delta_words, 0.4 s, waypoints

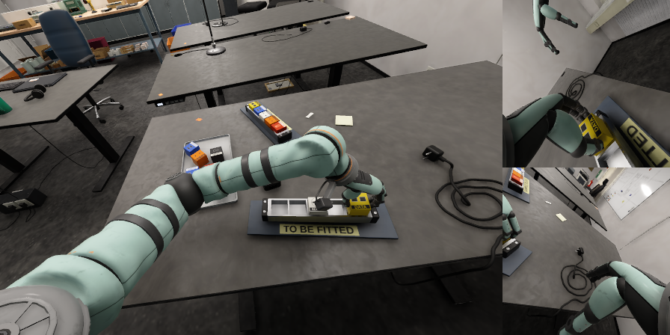R 388 321 133, 0 100 0, 42 0 91, 81, tips 13 -10 103, 18 89 104, 3 90 105. L 193 426 253, 8 99 7, -99 7 8, 36, tips 12 -15 104, 18 -63 105, 4 -63 105. Base. Camera 500, -10 73 68, 99 13 0

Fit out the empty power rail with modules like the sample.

R left 1 tipaway 0 L right 3 down 7 away 3 tipnear 3 tipleft 3 close 14t504470491i499519495m499511497 B500500500
